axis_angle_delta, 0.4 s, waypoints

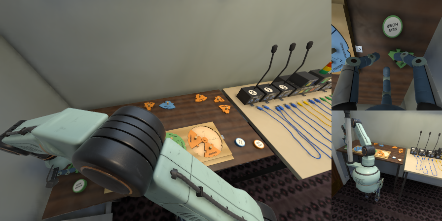R 281 536 841, -1 0 -100, 42 91 0, 37, tips 0 -27 147, 23 14 146, -23 13 147. Base. Head -13 50. Camera 65 193 1367, 63 -14 -76, -22 -98 0

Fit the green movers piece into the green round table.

position: 1.0 3.7 -0.2; rotation: 0.10 -0.14 0.98 1.9; gripper: 3.7; thumb: 0.0 0.0 0.0; index: 0.0 0.0 0.0; middle: 0.0 0.0 0.0
base: 0.0 0.0 0.0
